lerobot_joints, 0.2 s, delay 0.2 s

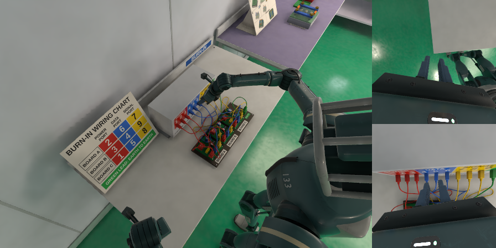R joints 74 54 -77 95 63 -67 38, 584 -280 188, 48 5 -87, 10 -100 0, 22. L joints 75 81 -58 115 94 -102 12, 380 380 293, 8 -3 -100, -38 -92 0, 22. Torso joints 464. Base. Camera 251 398 1055, 30 -48 -82, -84 -54 1
{"right_j1.pos": 74.2, "right_j2.pos": 53.9, "right_j3.pos": -77.1, "right_j4.pos": 95.2, "right_j5.pos": 63.4, "right_j6.pos": -67.3, "right_j7.pos": 38.0, "right_grip.pos": 20, "left_j1.pos": 75.4, "left_j2.pos": 80.9, "left_j3.pos": -58.3, "left_j4.pos": 115.3, "left_j5.pos": 94.2, "left_j6.pos": -101.9, "left_j7.pos": 11.8, "left_grip.pos": 20, "t1.pos": 463.7, "forward.pos": 0.0, "left.pos": 0.0, "turn_left.pos": 0.0}

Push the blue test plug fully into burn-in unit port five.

{"right_j1.pos": 71.5, "right_j2.pos": 50.6, "right_j3.pos": -81.6, "right_j4.pos": 92.1, "right_j5.pos": 54.5, "right_j6.pos": -63.8, "right_j7.pos": 51.5, "right_grip.pos": 20, "left_j1.pos": 75.7, "left_j2.pos": 80.8, "left_j3.pos": -58.1, "left_j4.pos": 115.1, "left_j5.pos": 94.4, "left_j6.pos": -102.3, "left_j7.pos": 11.8, "left_grip.pos": 20, "t1.pos": 461.4, "forward.pos": 0.1, "left.pos": 0.0, "turn_left.pos": 0.0}
